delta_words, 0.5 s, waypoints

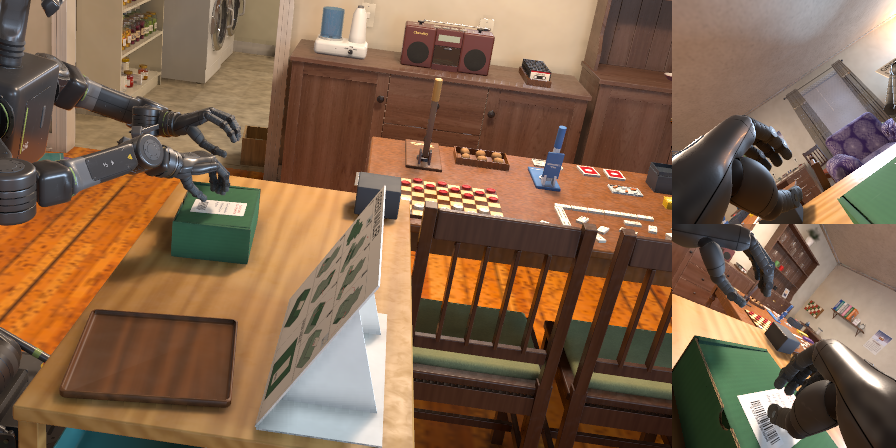R -198 669 1744, 36 87 35, 61 -50 61, 18, tips 16 30 125, 21 63 126, 4 63 125, -13 63 122, -27 66 110. L -182 613 1916, 82 50 -26, -48 86 16, 32, tips 15 -23 125, 21 -71 126, 4 -70 125, -12 -70 121, -28 -73 109. Base. Camera 779, 5 38 92, 99 -12 0

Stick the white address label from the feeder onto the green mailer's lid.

R left 1 down 14 tipaway 0 open 1t500500500i500500500m500500500r500500500l500501500 L right 0 tipaway 0 close 1t500500500i500500500m500500500l501500500 B500500500
